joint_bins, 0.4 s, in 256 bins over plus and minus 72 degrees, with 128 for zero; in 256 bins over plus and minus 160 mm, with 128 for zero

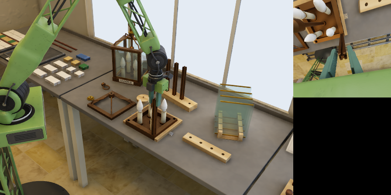R joints 14 31 123 0 25 -45, 678 -155 207, 0 0 -100, 52 -85 0, 30. Torso joints 678. Base. Camera 258 -1290 1029, 27 80 -54, 95 -31 2

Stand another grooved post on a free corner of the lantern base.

128 126 127 128 131 128 73 128 128 128 128
